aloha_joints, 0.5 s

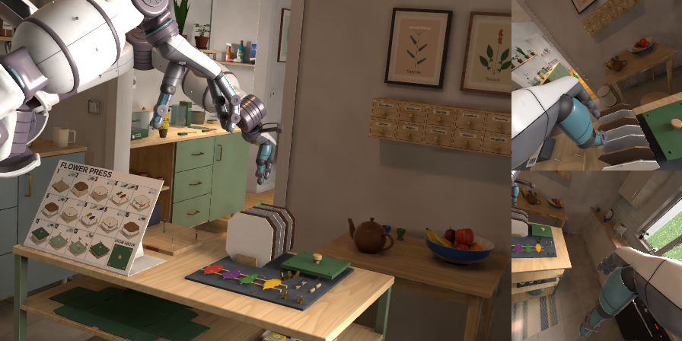R joints 96 105 -40 124 -79 88 -157, 392 -514 533, 1 -1 -100, 100 0 1, 119, tips 21 -14 152, 30 130 154, 6 130 155. L joints 132 23 -126 93 75 -85 120, 805 151 288, 8 8 -99, -59 -80 -12, 22, tips 21 -22 153, 24 -76 155, 8 -54 93. Torso joints 533. Base. Camera 69 -1783 687, 34 92 -18, 94 -33 8
[2.305, 0.409, -2.199, 1.617, 1.305, -1.484, 2.098, 0.19, 0.021, -0.022, 0.153, 0.024, -0.076, 0.155, 0.008, -0.054, 0.093, 1.668, 1.836, -0.697, 2.168, -1.376, 1.529, -2.732, 1.00, 0.021, -0.014, 0.152, 0.030, 0.130, 0.154, 0.006, 0.130, 0.155, 0.533, 0.000, 0.000, 0.000]

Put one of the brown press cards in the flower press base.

[2.232, 0.436, -2.168, 1.575, 1.231, -1.479, 2.076, 0.02, 0.022, -0.041, 0.153, 0.024, -0.073, 0.155, 0.008, -0.054, 0.093, 1.670, 1.838, -0.696, 2.166, -1.374, 1.529, -2.734, 1.00, 0.021, -0.014, 0.152, 0.030, 0.130, 0.154, 0.006, 0.130, 0.155, 0.532, 0.000, 0.000, 0.000]
